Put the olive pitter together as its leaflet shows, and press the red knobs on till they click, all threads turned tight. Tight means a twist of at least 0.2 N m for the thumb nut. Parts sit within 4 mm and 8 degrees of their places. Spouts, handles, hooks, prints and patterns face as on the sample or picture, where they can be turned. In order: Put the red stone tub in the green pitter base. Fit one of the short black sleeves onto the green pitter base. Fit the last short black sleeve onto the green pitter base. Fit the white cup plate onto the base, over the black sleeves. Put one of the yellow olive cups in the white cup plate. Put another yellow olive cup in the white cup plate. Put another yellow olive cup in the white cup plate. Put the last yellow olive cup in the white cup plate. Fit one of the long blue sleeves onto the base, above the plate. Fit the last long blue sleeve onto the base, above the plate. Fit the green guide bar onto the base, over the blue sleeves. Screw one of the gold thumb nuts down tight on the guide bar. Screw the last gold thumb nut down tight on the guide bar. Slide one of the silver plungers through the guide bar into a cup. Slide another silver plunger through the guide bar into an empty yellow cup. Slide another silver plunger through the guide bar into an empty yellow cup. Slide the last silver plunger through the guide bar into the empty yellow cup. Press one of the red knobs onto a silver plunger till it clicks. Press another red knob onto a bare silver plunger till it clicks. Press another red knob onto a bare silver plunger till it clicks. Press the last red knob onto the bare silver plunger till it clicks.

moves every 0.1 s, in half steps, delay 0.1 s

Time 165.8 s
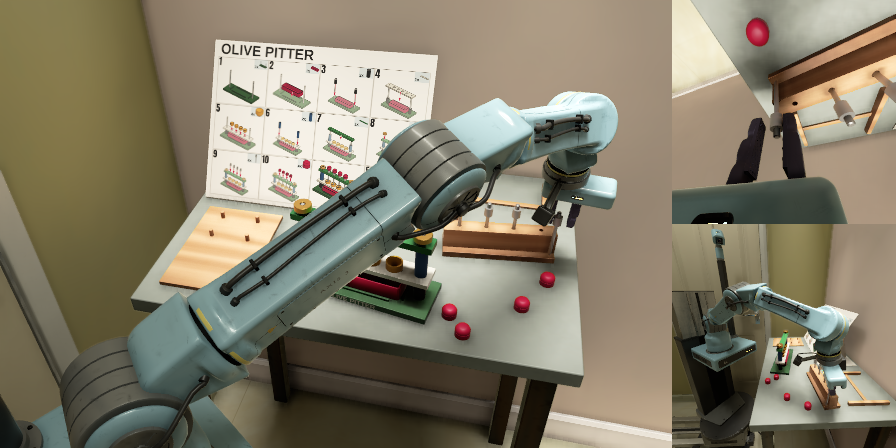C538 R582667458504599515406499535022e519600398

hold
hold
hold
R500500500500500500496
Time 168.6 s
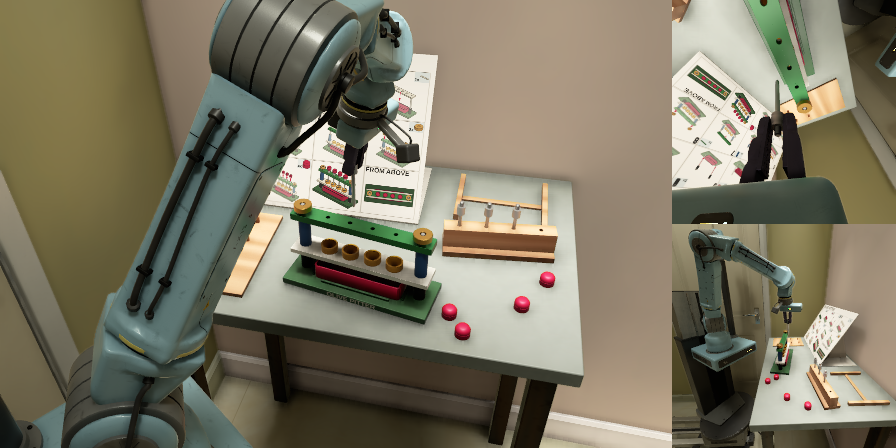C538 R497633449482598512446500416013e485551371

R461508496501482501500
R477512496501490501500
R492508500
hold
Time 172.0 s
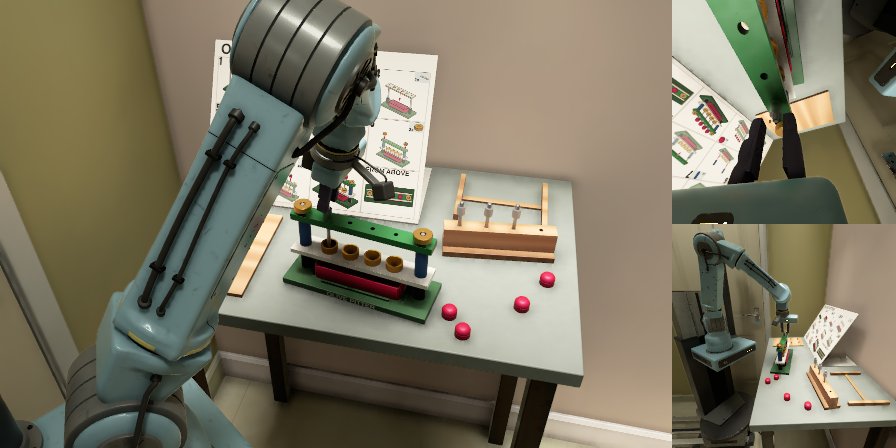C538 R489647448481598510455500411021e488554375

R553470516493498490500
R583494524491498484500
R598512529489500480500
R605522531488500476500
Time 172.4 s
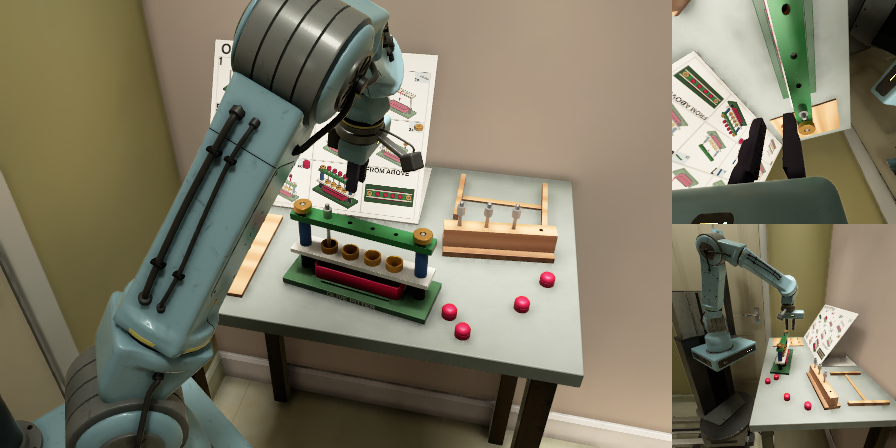C538 R503642452491599504456500410021e488555377

R605530531488498476500
R602536531490498477500
R601540529490500477500
R597540528491500478503
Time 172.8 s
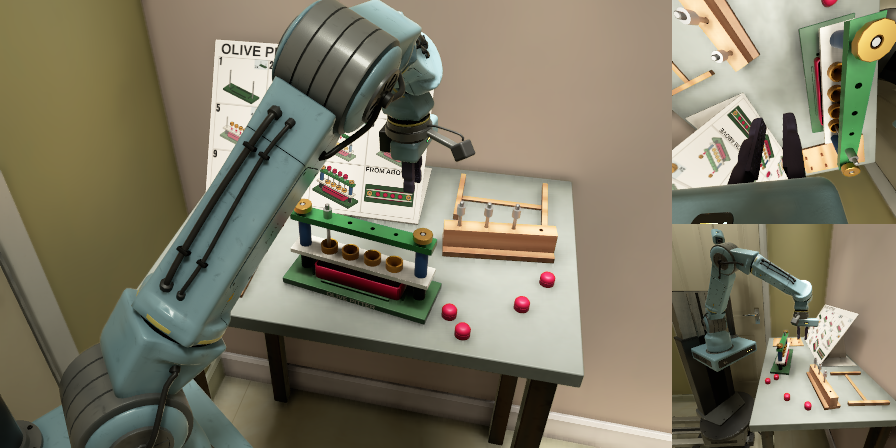C538 R526649459508600495456499410021e495564389

R585536524492498480503e528550542
R570530519492498483503
R548522513495500488500
R528512509499500493500
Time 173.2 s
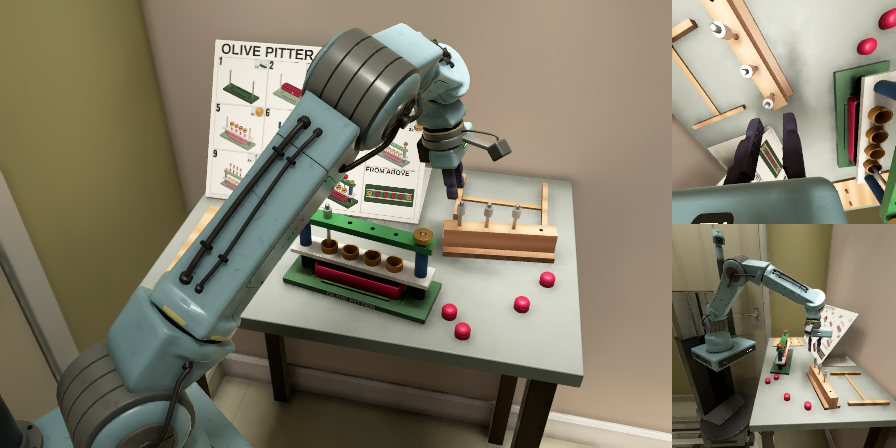C538 R543657464522597489457499410024e501576400

R514506503
hold
R499500501
hold
hold
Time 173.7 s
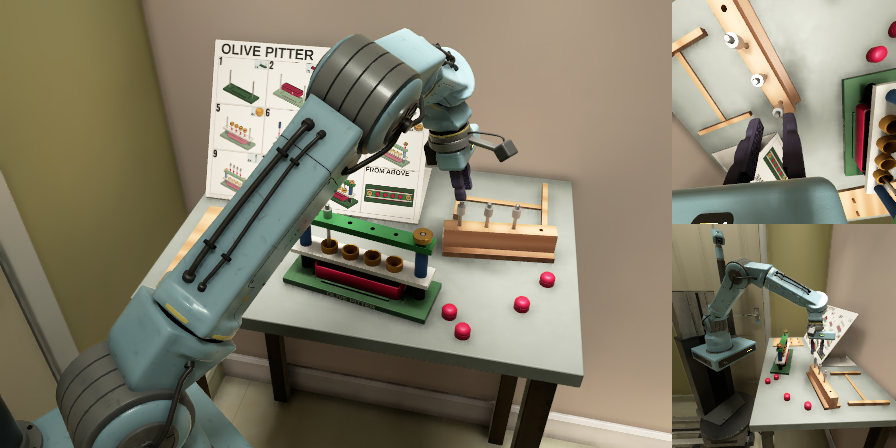C538 R545658464524597489457500410024e501577401

hold
R500514500
R500528500
R501532501
R501528504
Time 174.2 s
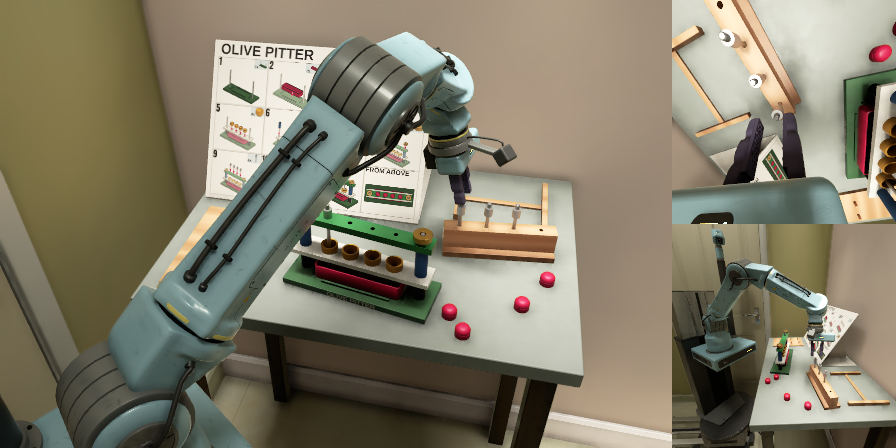C538 R545661464523597489457500410024e502578401

R501524504
R501522501
hold
R500502500
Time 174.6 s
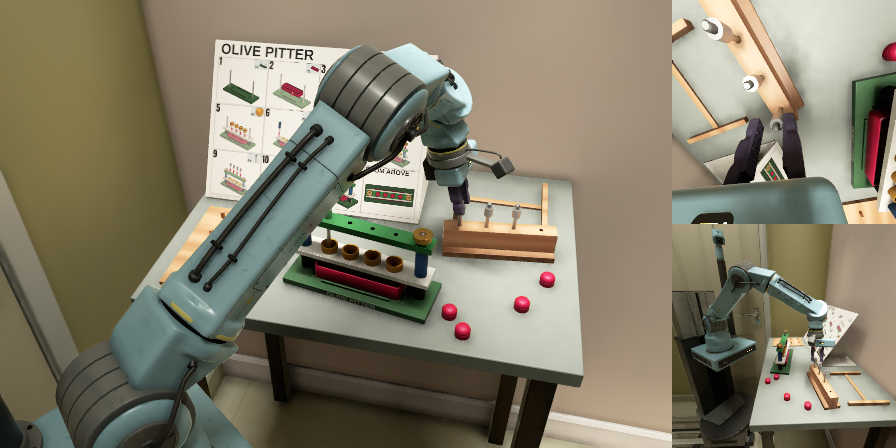C538 R545666465523597489457500410024e503581403

hold
R500500500500500500486
hold
hold
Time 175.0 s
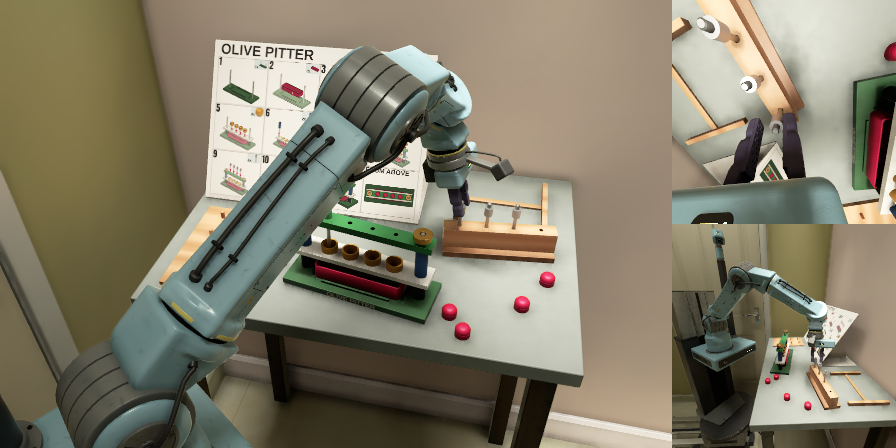C538 R545667465523597489457500410016e503581403

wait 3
R500500500500500500497
R500500500500500500497
R500500500499500499497
R500500500500500500497
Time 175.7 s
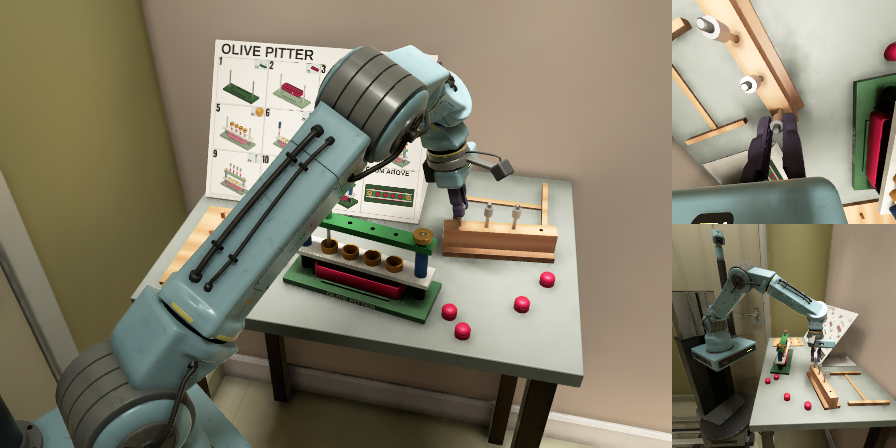C538 R545667465524597489457500410013e503581403

R500500500500500500506
hold
hold
R500482500
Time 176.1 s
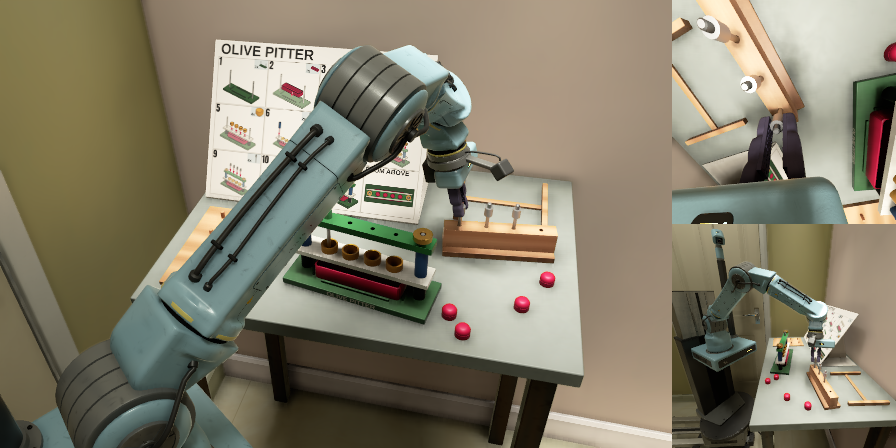C538 R545667465524596489457500410013e503581403

R500462500
R500440500
R494428497
R469432488
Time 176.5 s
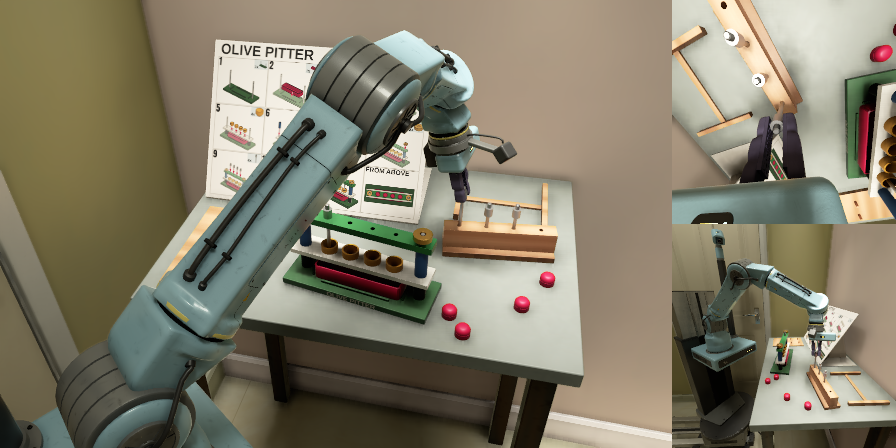C538 R545657465524596489457500410013e501578402

R444442475
R426446468
R416446463e452438454
R415444462
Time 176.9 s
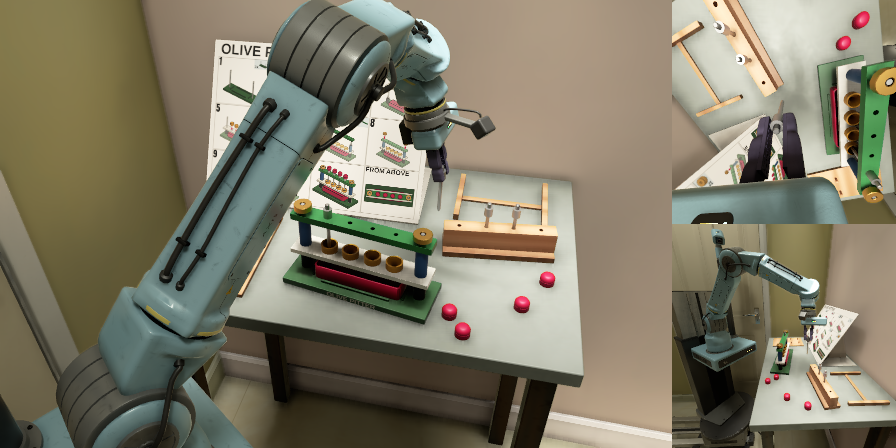C538 R533644459524596489457500410013e493566395

R415442462
R409456461
R408474460
R414494463
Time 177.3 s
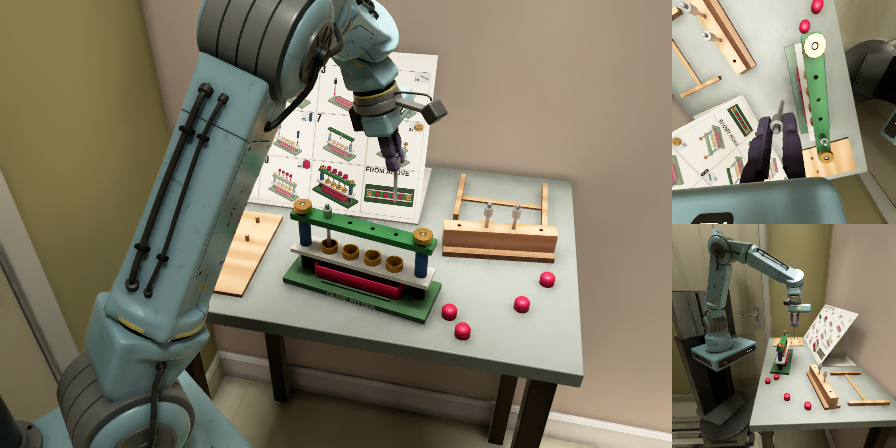C538 R513633451524596489457500410013e480553385

R423510468
R447514478
R471510486
R486506494
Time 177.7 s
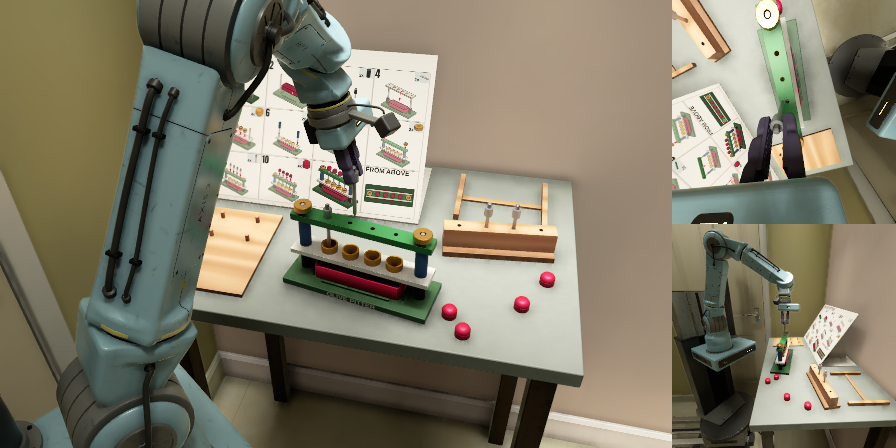C538 R499634445524596489457500410013e470547380

hold
hold
hold
R500502500
R500506500
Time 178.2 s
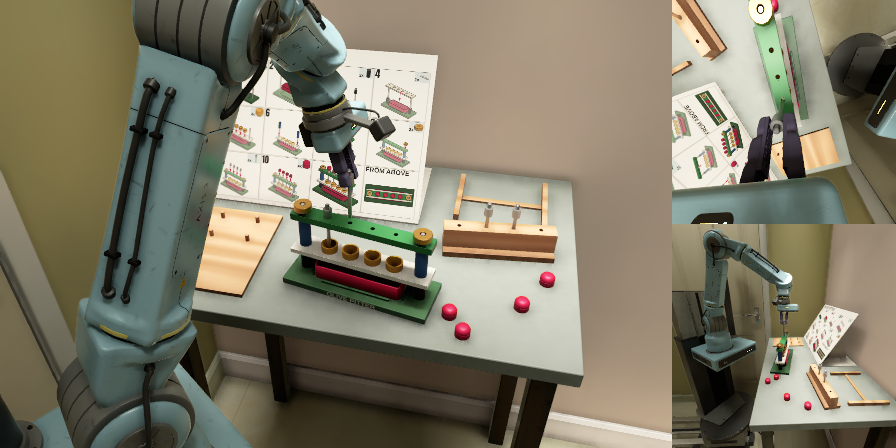C538 R498635444524597489457500410013e469547379

R500510500501500501500
R500512500
R500512500
R500512500
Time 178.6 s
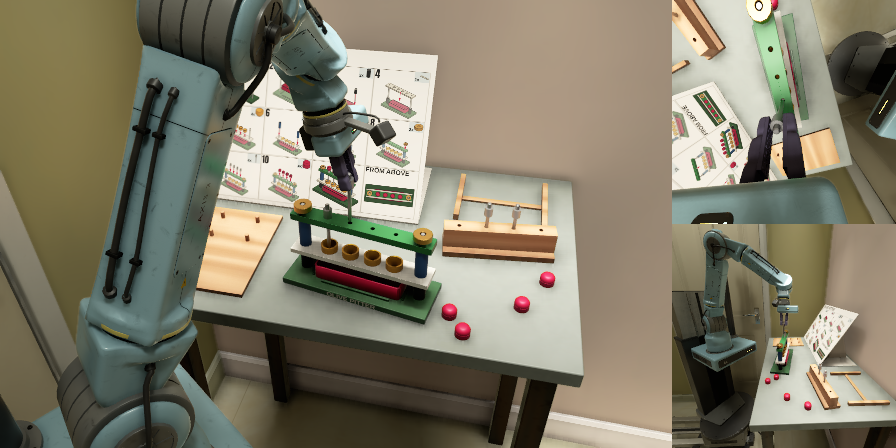C538 R498637444523597489457500410013e470547380

R500510500
R500506500
hold
hold
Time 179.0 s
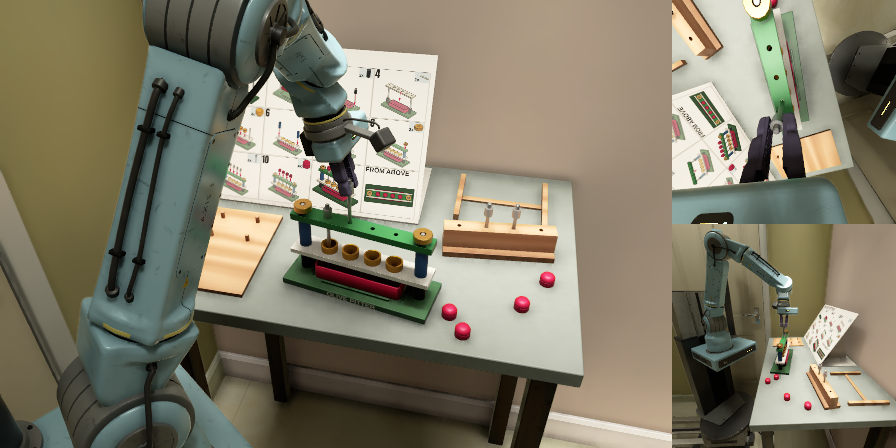C538 R498639444523597490457500410013e471548381

hold
R500516500
R500534500
R500550500
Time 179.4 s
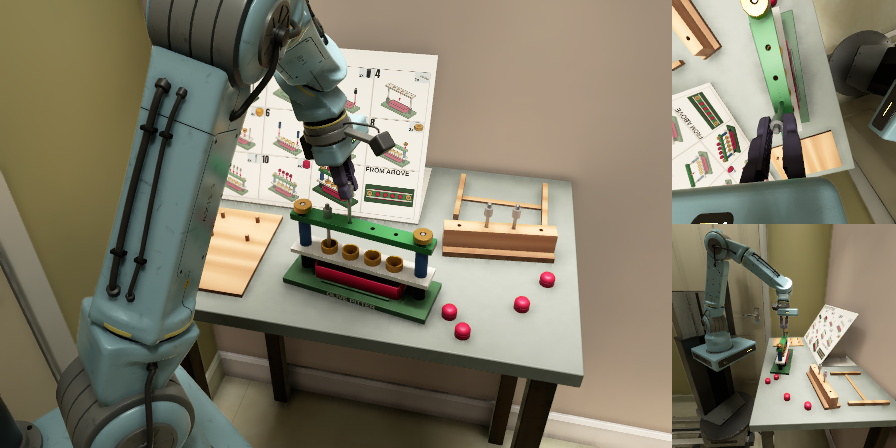C538 R498641444523597489457500410013e471548381

R500558500
R499546501
R500528500500502500510
R500512500500502500509
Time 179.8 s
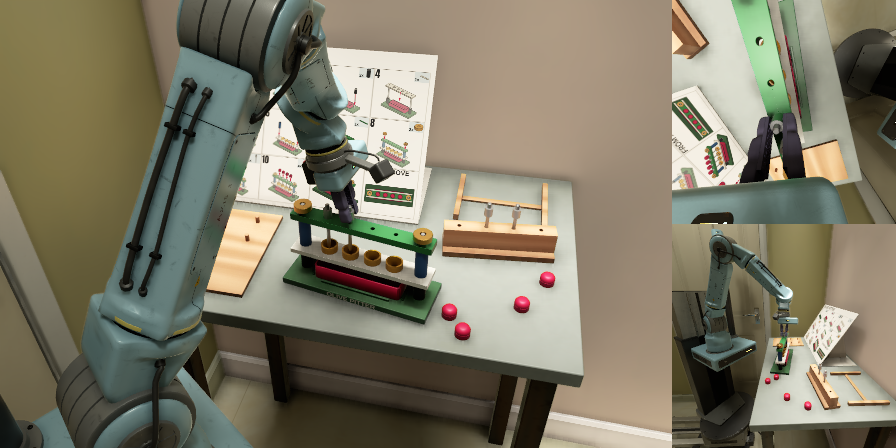C538 R498652444523597489457500410013e475551386

R500504500
hold
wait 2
R499498499
R497496497
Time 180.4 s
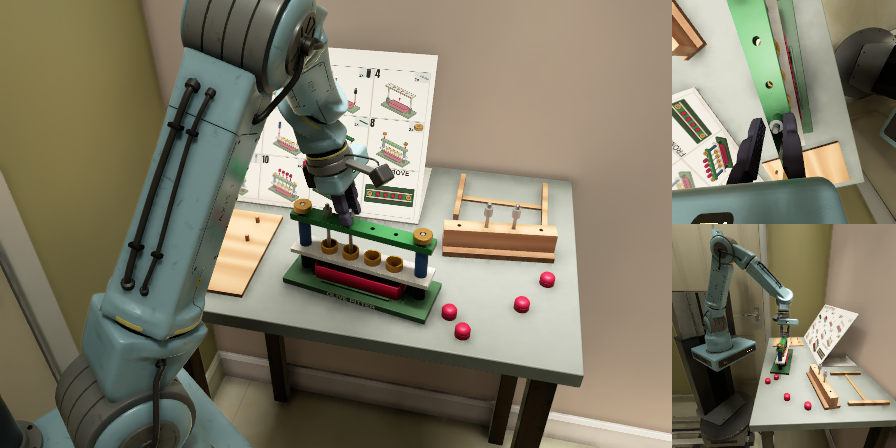C538 R498653444523597489456500410022e476552386

R499484499
R501470499
R506454500
R515448505500500497500
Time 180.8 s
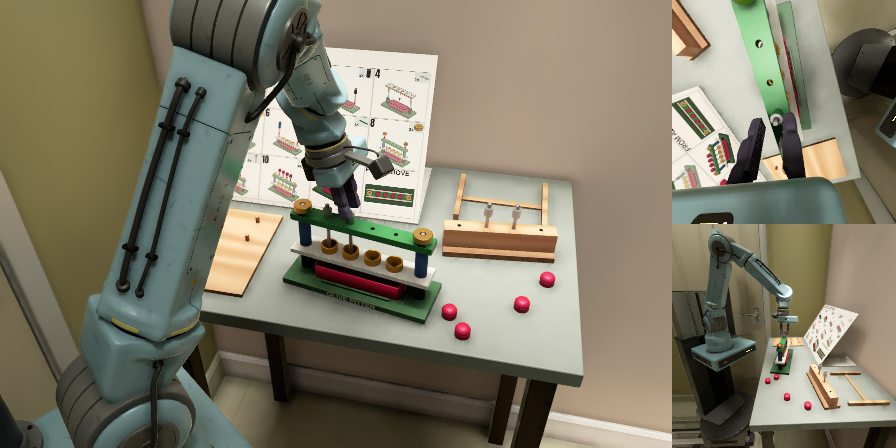C538 R498648444523597489456500410022e474550385

R541464514499500496500e510502496
R567484522496500493500e532518514
R588502527495500491500
R592512529495498488500
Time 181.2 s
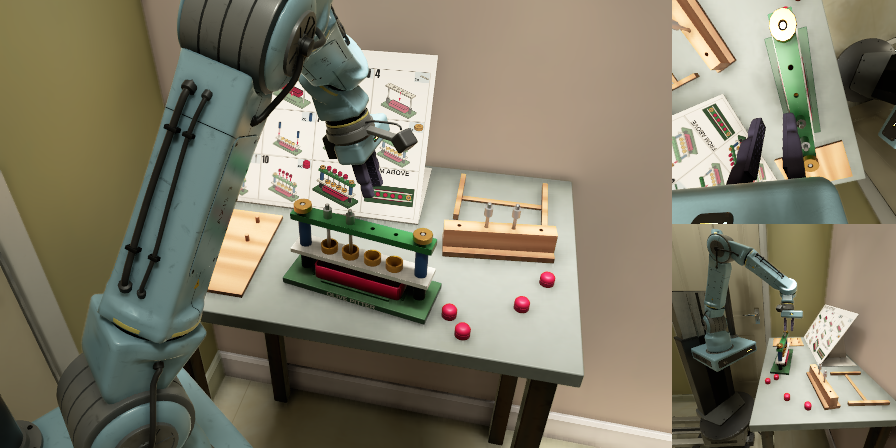C538 R511642448527595487456500410022e478553386

R595520529493498487500
R591524530495500488500
R591530530495500488500
R592534529495500488500
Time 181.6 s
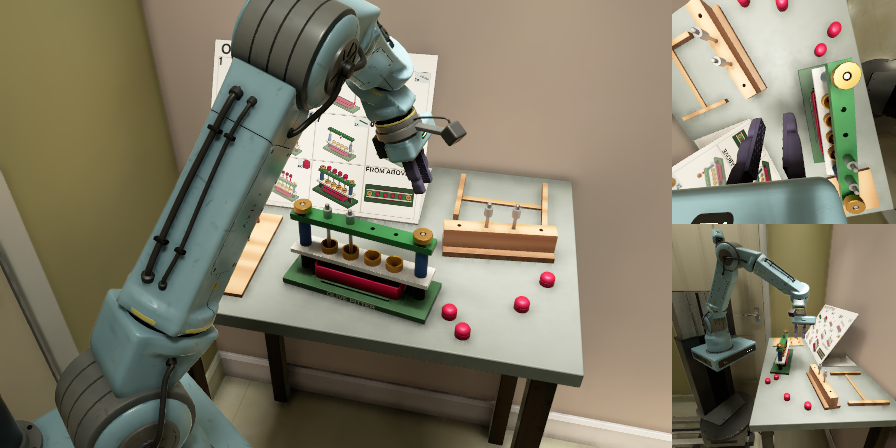C538 R529646454535592483456500410022e485559392

R590536529495500488500
R585534527495498488500
R576530525496498490500
R560524521497500491500
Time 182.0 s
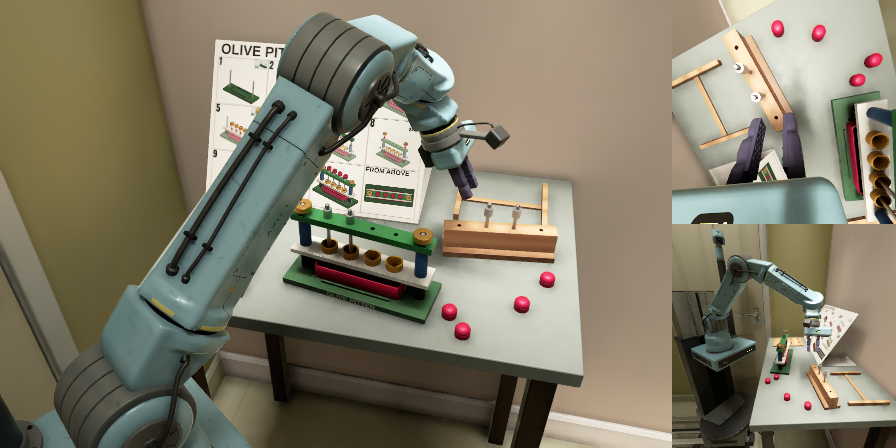C538 R549654460542588479457499410022e494572402

R542518516
R525512509499498496500
R511504503500498497500
hold
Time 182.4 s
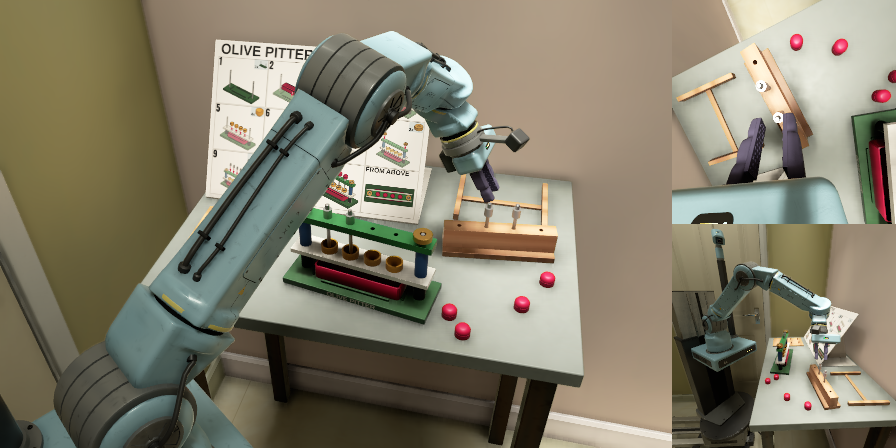C538 R557657462545586478457500410022e498579407

hold
hold
R500512500
R500526500
R501532501e513516502
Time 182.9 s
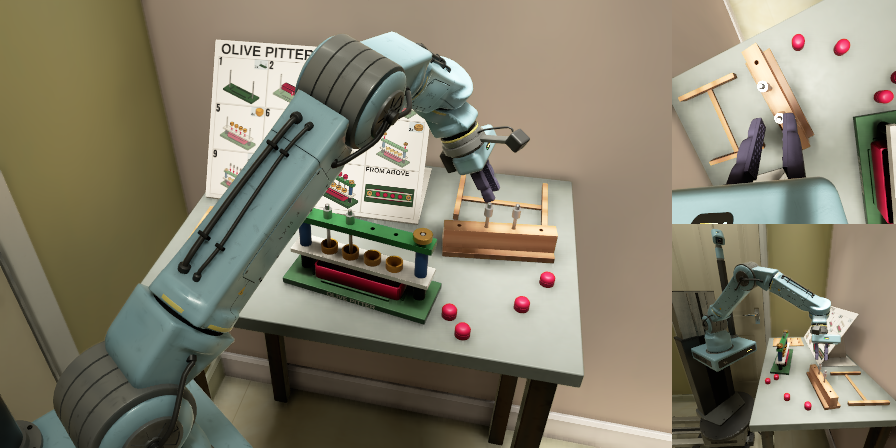C538 R557659462546586479457500410022e499580408

R501532501
R503528503
R500520503
R500510500
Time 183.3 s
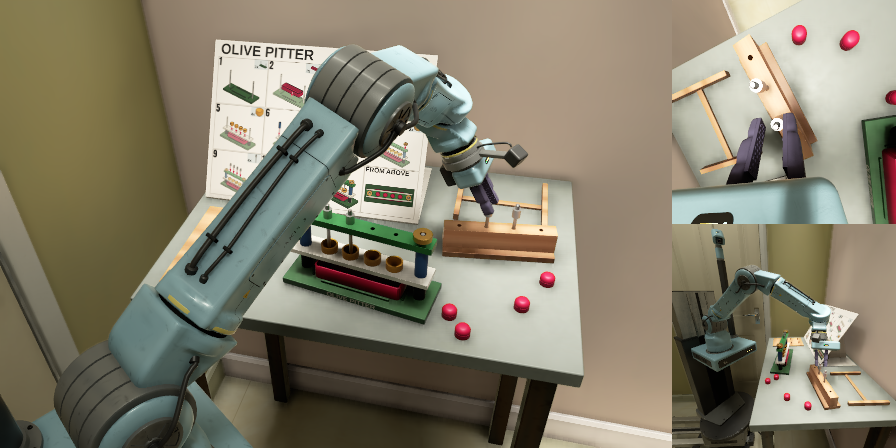C538 R557665463546586479457500410022e501583408

R501504499
hold
R500500500500500500488
hold
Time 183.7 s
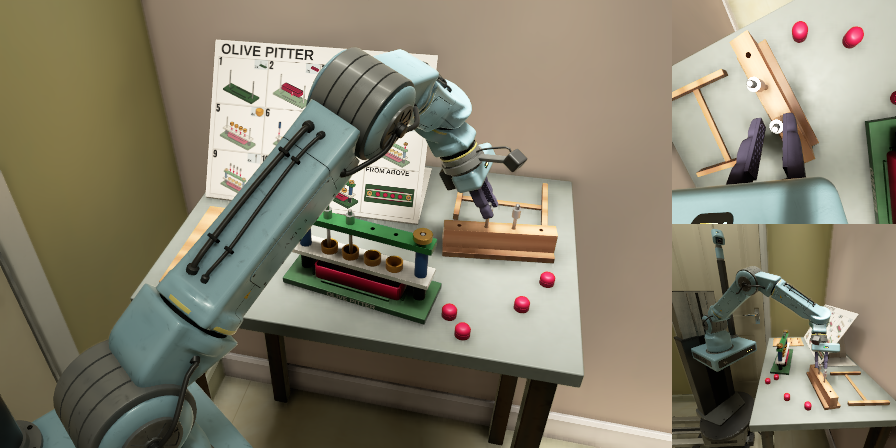C538 R557666463546586479457500410022e501584409

hold
hold
hold
R500500500500500500496
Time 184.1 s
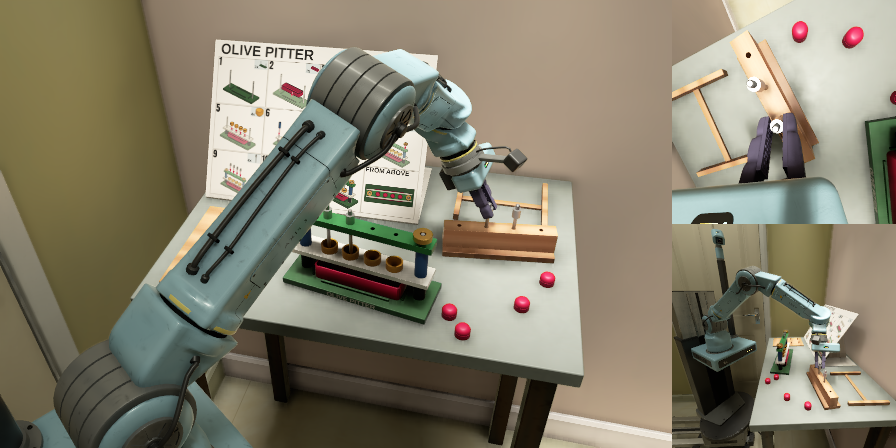C538 R557666463546586479457500410013e501584409

hold
hold
R500484500
R500468500
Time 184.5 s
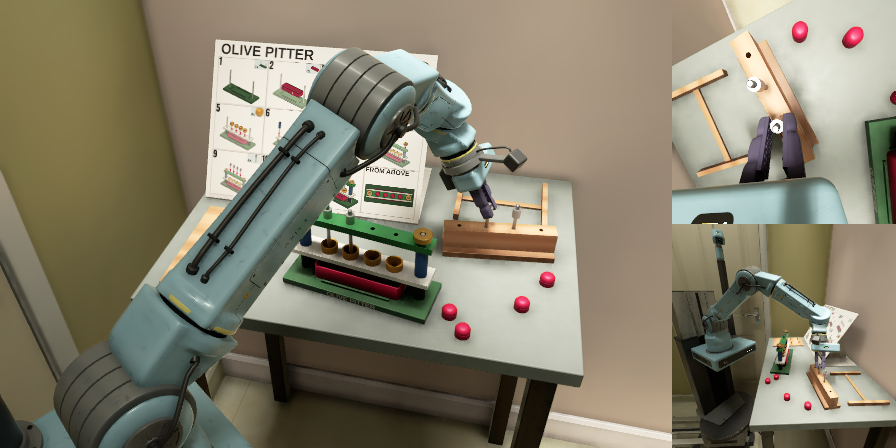C538 R557666463546586479457500410013e501584409

R499448501
R497434500
R481434491
R460444480
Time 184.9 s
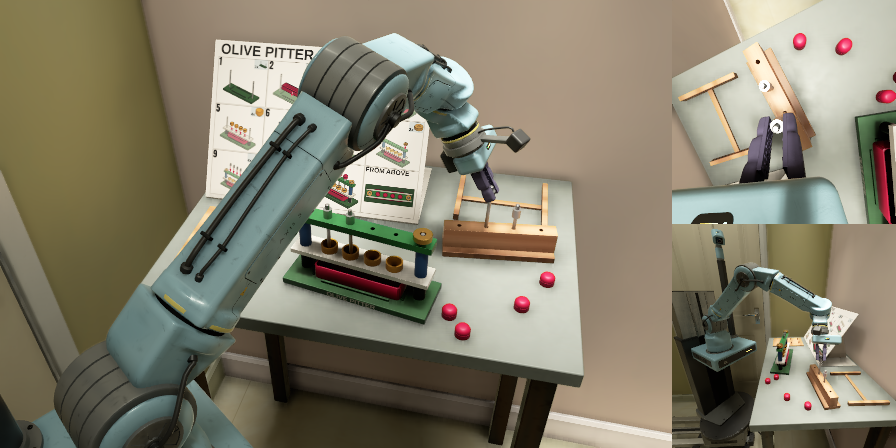C538 R557656463546586479457500410013e498579407

R439450472
R425452466
R421452462e453438456
R422452463e452444454
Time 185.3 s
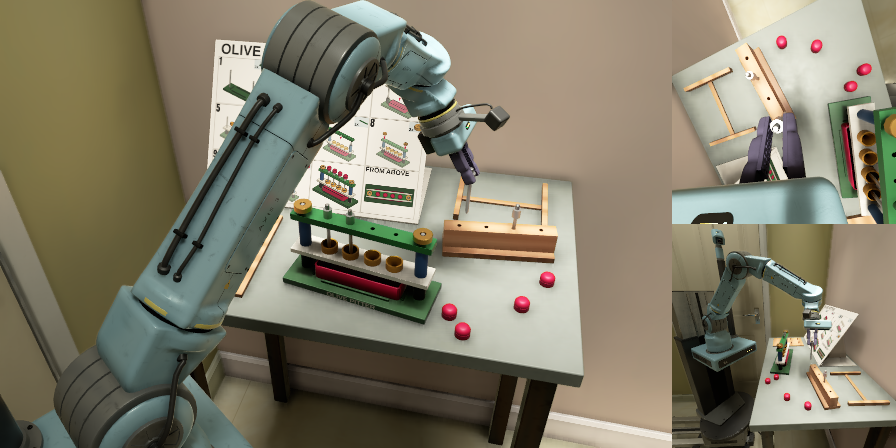C538 R543643456546586479458501409013e487563397

R421452462e448446456
R418456465
R415470462
R415488462
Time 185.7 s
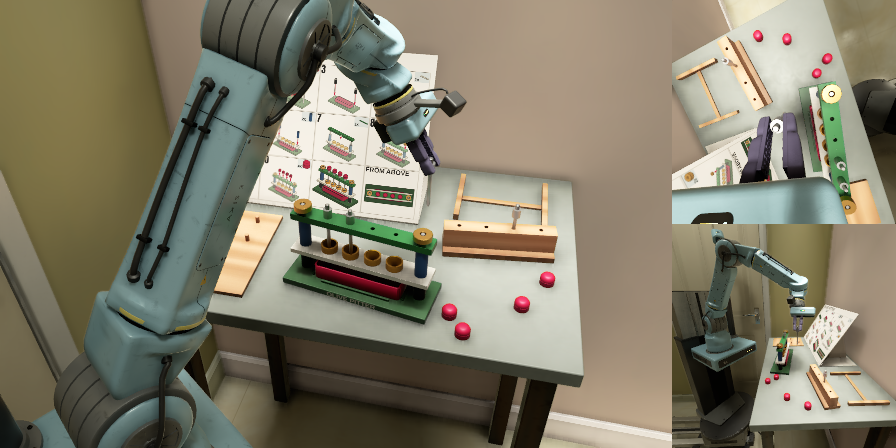C538 R527633449546586479457501409013e478554390

R423504465
R437512471
R458512482
R474508489
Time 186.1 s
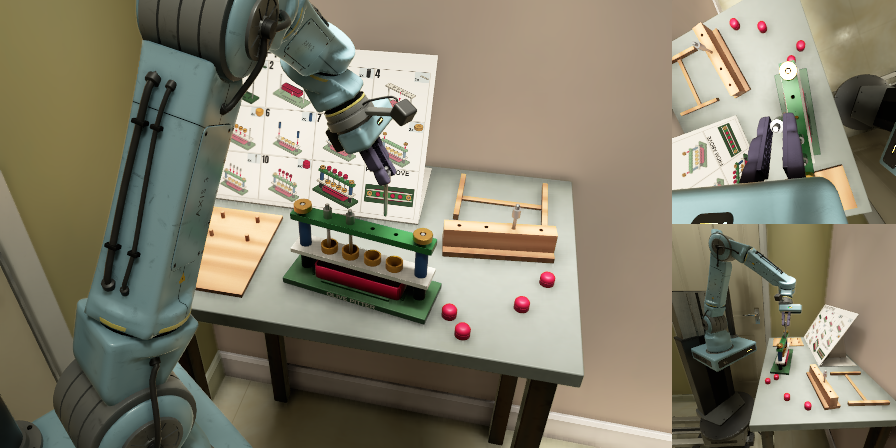C538 R511633442546587479457500410013e468548384

R489506494
hold
R500500500
hold
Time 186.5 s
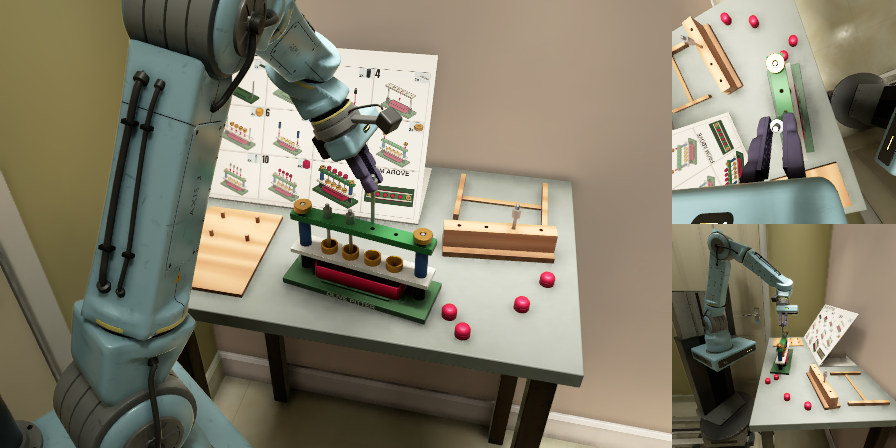C538 R507634440545587479457500410013e466547383

hold
R500504500
R500510500
R500512500501500501500
R500512500
R500512500
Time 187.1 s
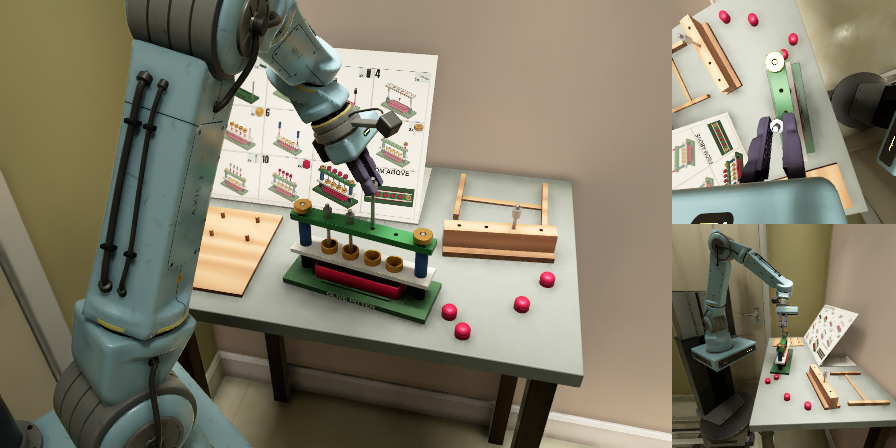C538 R507636440545587479457500410013e467547383

R500512500
R500508500
R500504500
hold
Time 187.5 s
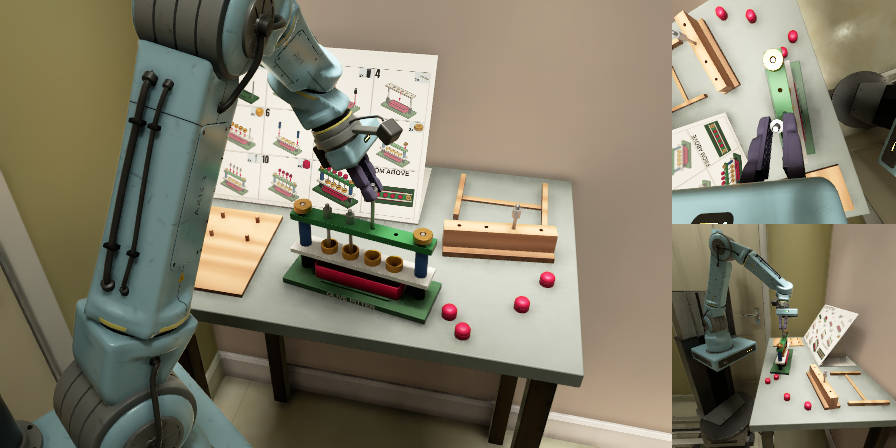C538 R507638440545587479457500410013e468548384

hold
R500516500
R500536500
R500552500
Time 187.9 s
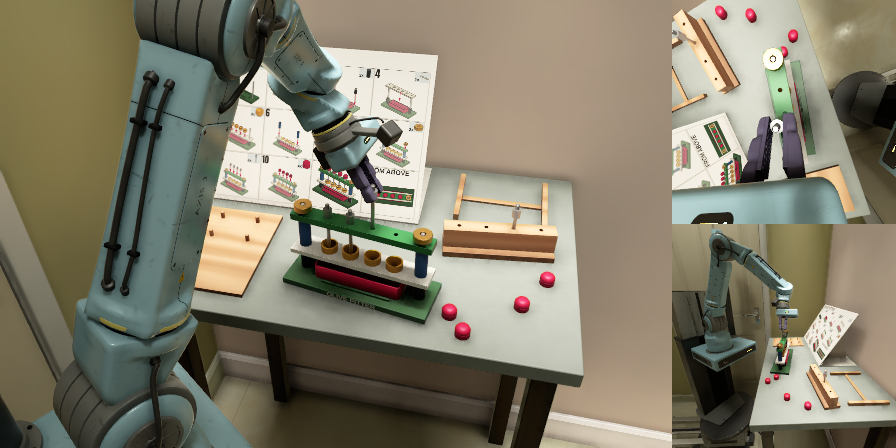C538 R507641440545587479457501410013e469549386

R500558500
R500544500
R500528500500502500510
R500512500500502500508
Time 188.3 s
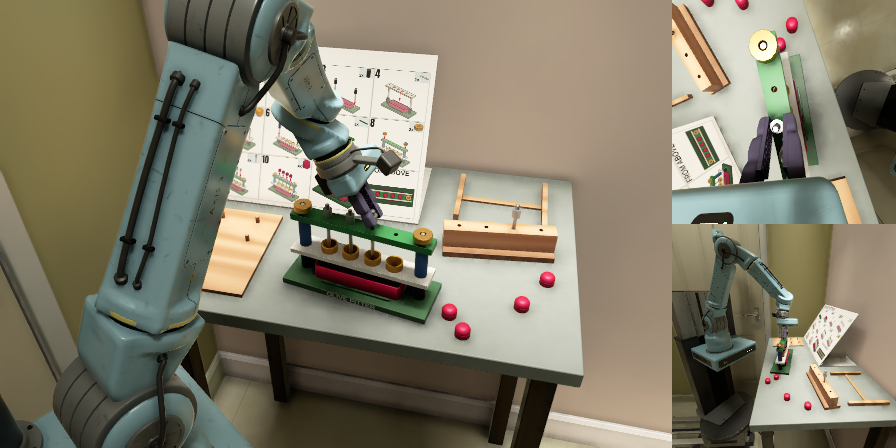C538 R507651440545587479457500410013e472552390

R500504500500500500500
R500500500
hold
hold
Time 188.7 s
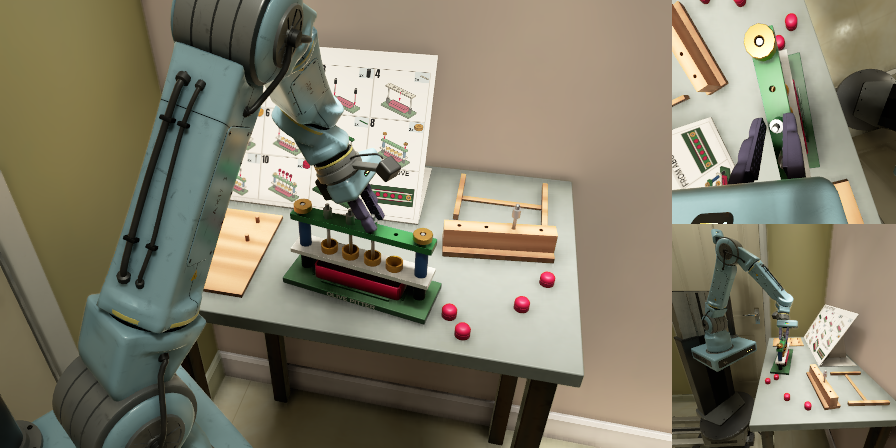C538 R507653440545587479457500410021e473552391

R499498499
R497496497
R499482499
R501468499
R507454502
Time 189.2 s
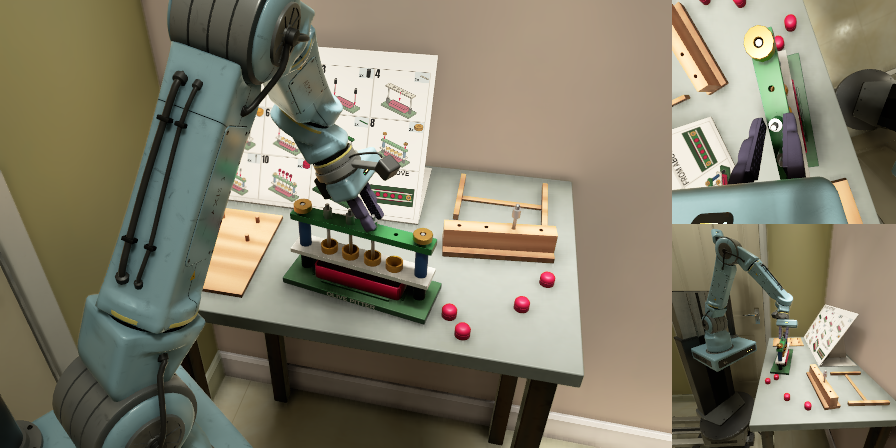C538 R507651440545587479457500410021e472552390

R517448506501500501500
R545464516503500506500e517502486
R573488525504500507500e545520502
R589506532504500510500
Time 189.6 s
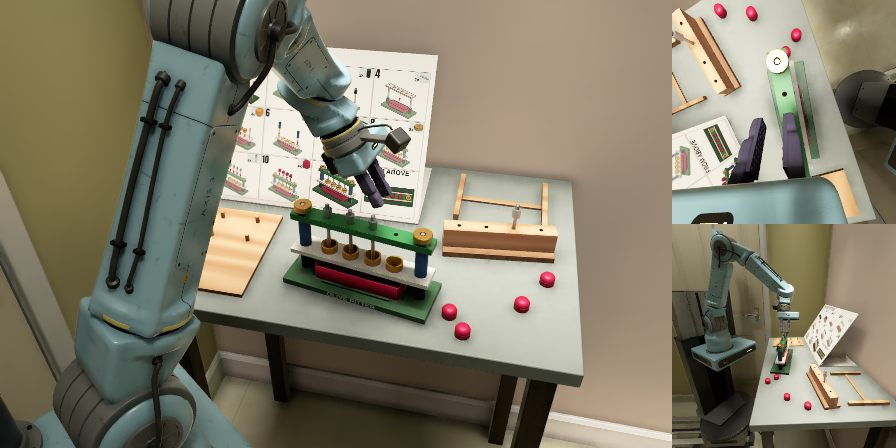C538 R514641442542588480457501410021e475551387

R591512533504500510500
R596518533505500509500
R596526533505500509500
R591532533504498510500
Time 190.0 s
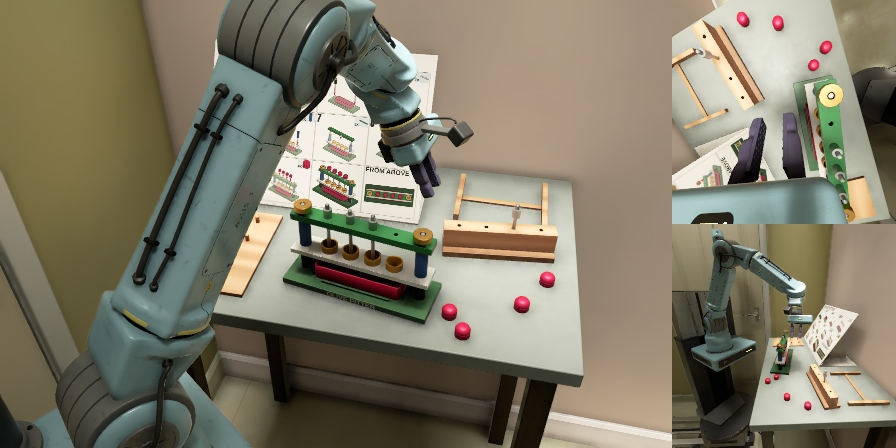C538 R532644448536591483457500410021e485558390

R591536533504498510500
R589536532505500509500
R588534530505500509503
R580532530505500509500
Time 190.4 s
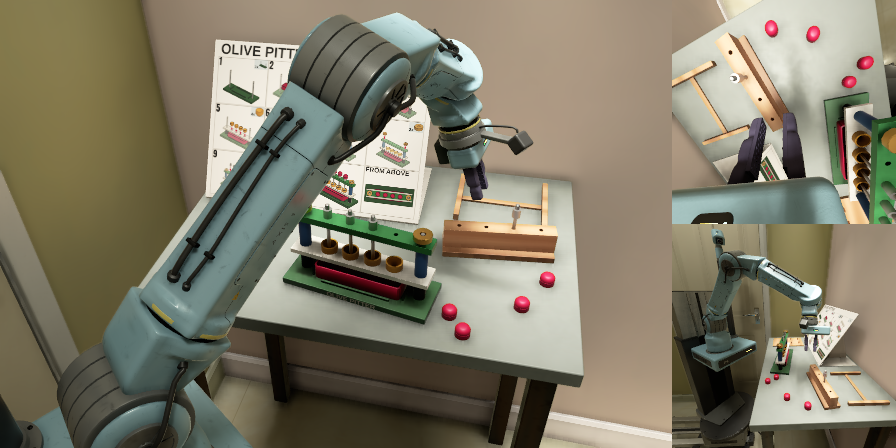C538 R552651455529594485457500410021e499572396

R564528525504500507500
R543518517504500504500
R525510509501500501503
R511504503500500500503
